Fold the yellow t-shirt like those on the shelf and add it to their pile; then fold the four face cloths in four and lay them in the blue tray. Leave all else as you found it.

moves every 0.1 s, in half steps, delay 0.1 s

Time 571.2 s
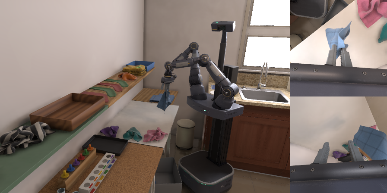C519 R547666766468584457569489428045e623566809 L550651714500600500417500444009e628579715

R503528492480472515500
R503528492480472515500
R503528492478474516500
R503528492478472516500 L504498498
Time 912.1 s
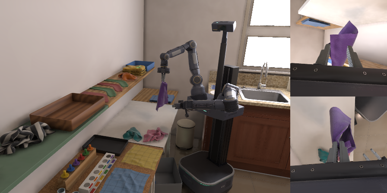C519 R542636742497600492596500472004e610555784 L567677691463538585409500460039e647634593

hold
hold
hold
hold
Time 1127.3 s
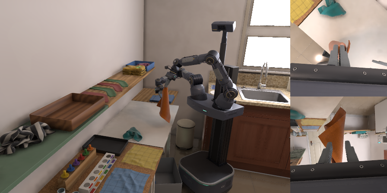C519 R544678750515540409599499517030e601634840 L544638705452587485470500595003e629565665

R504506500501494502500e490502498 L503496503497534512500
R503506501 L502496504499534513500
R502506499498496501500 L502498504499534513500
R504504500498496501500 L502496504499534513500
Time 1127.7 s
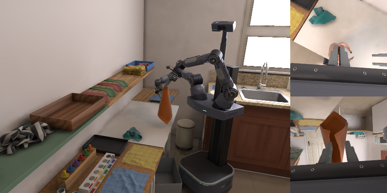C519 R545680751518539410598500520030e600635840 L544637706441581498496500600003e633563659

R504504500500494500500 L502496504500534515500
R504504500500494500500e488494497 L502496504502534514500
Re488492497 L502496504504532514500
R502502499500498500500 L503498501501522508500
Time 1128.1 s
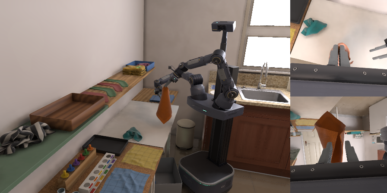C519 R545681751521539410597500523030e598635839 L544637707435575511517500599003e637563653

hold
hold
R504498500
hold
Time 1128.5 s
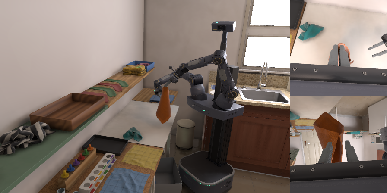C519 R545681751522539411597500524030e598635839 L544637707435574514521500598003e637563652

hold
hold
hold
hold
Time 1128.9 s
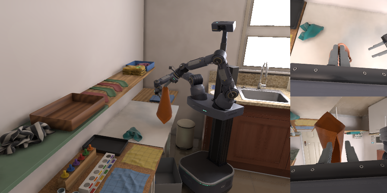C519 R545681751522539411597500524030e598635839 L544637707435575514521500598003e637563652

hold
hold
hold
hold
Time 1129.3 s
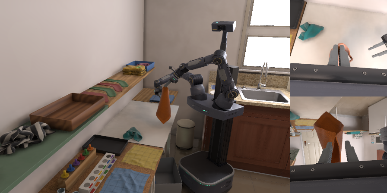C519 R545681751522539411597500524030e598635839 L544637707435575514521500598003e637563652

hold
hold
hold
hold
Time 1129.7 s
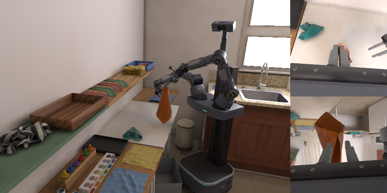C519 R545681751522539411597500524030e598635839 L544637707435575514521500598003e637563652

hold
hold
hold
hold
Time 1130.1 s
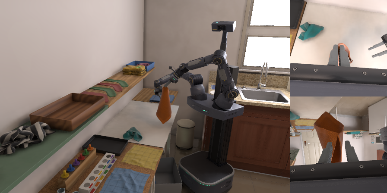C519 R545681751522539411597500524030e598635839 L544637707435575514521500598003e637563652

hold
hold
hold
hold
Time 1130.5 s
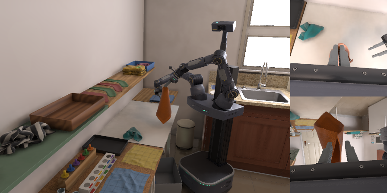C519 R545681751522539411597500524030e598635839 L544637707435575514521500598003e637563652

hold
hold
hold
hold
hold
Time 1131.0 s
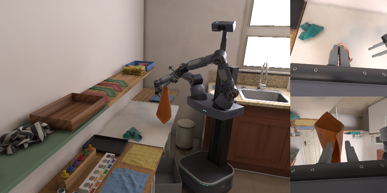C519 R545681751522539411597500524030e598635839 L544637707435575514521500598003e637563652

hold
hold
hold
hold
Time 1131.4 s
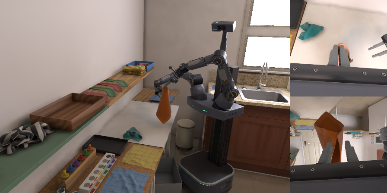C519 R545681751522539411597500524030e598635839 L544637707435575514521500598003e637563652

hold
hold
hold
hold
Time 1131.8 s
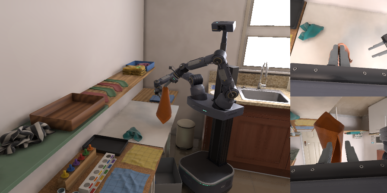C519 R545681751522539411597500524030e598635839 L544637707435575514521500598003e637563652

R506496478503488501497
R510494457505476502496
R511494445506470504500
R511494445506470504500
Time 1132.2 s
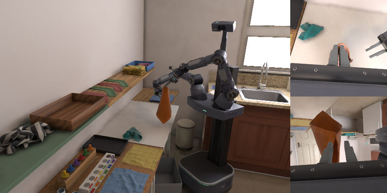C519 R546681743535542416592501539026e589634836 L544637707435575514521500598003e637563652

R512494447505470502500
R513496449505474502500
R520508450505484502500
R526518454503494501500
